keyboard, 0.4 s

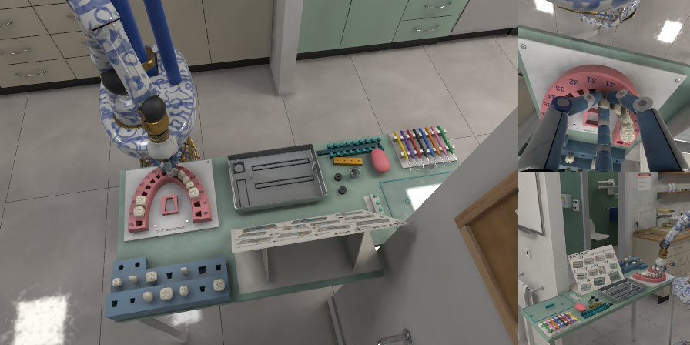R -285 967 562, -1 99 -16, 99 -1 -15, 10, tips 0 -13 146, 11 7 146, -11 6 146. Base. Camera 1030, 0 87 50, 100 0 0

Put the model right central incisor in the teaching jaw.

> f2 z5 thumb 0 -11 4 index 16 8 8 middle -16 8 8
